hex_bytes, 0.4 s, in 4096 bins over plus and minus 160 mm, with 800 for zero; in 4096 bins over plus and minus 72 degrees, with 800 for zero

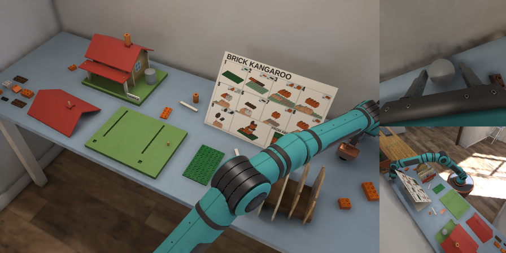R 659 937 844, 35 81 47, 80 0 -60, 72. Base. Camera 977, 0 74 68, 100 0 0

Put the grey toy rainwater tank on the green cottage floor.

7FD808801800800800F0A800800800
